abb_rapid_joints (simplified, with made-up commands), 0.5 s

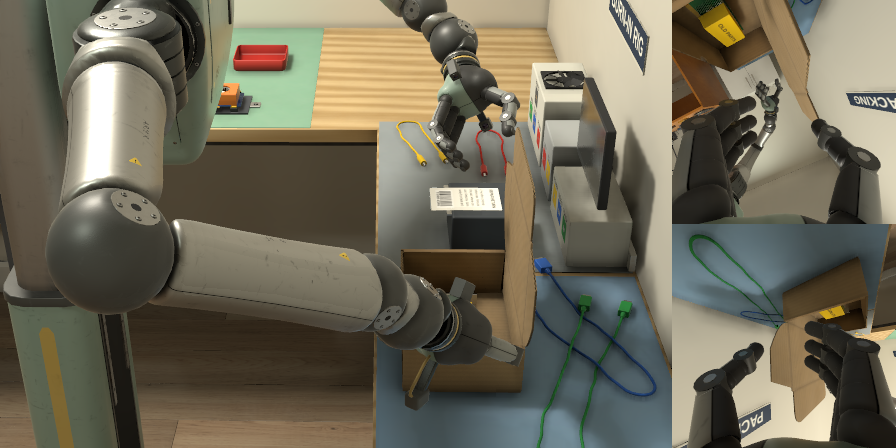R joints 90 86 -122 124 -18 6 -28, 462 -244 157, 42 64 -64, -84 55 0, 47, tips 0 -33 145, 23 32 146, 0 32 146, -23 32 146. L joints 83 71 -112 113 -5 35 -61, 484 126 251, 13 -95 -28, 86 -3 50, 64, tips 0 42 145, 23 -40 147, 0 -40 147, -23 -40 147. Torso joints 796. Base. Camera 336 -1308 943, -4 86 -50, 100 4 -2
T_ROB_R: MoveAbsJ [90.5,86.0,-122.4,123.5,-17.5,6.0,-28.3], v10, fine, tool0;
T_ROB_R: g_MoveTo 47.4;
T_ROB_R: Set_thumb [0.0,-33.3,145.0];
T_ROB_R: Set_index [23.0,31.9,146.3];
T_ROB_R: Set_middle [0.0,31.9,146.3];
T_ROB_R: Set_ring [-23.0,31.9,146.3];
T_ROB_L: MoveAbsJ [83.1,71.0,-111.9,112.9,-4.9,35.3,-60.9], v10, fine, tool0;
T_ROB_L: g_MoveTo 64.1;
T_ROB_L: Set_thumb [0.0,41.9,145.2];
T_ROB_L: Set_index [23.0,-39.8,146.7];
T_ROB_L: Set_middle [0.0,-39.9,146.6];
T_ROB_L: Set_ring [-23.0,-39.9,146.7];
Set_torso [796.2];
Set_base [0.0,0.0,0.0];

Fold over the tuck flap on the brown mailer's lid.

T_ROB_R: MoveAbsJ [90.6,86.3,-122.3,123.8,-17.7,5.9,-28.3], v10, fine, tool0;
T_ROB_R: g_MoveTo 47.9;
T_ROB_R: Set_thumb [0.0,-33.7,145.0];
T_ROB_R: Set_index [23.0,32.1,146.3];
T_ROB_R: Set_middle [0.0,32.1,146.3];
T_ROB_R: Set_ring [-23.0,32.1,146.3];
T_ROB_L: MoveAbsJ [72.7,62.6,-108.7,98.3,16.5,51.3,-57.4], v150, fine, tool0;
T_ROB_L: g_MoveTo 65.3;
T_ROB_L: Set_thumb [0.0,42.1,145.2];
T_ROB_L: Set_index [23.0,-40.2,146.8];
T_ROB_L: Set_middle [0.0,-40.2,146.7];
T_ROB_L: Set_ring [-23.0,-40.3,146.7];
Set_base [0.1,0.1,0.0];
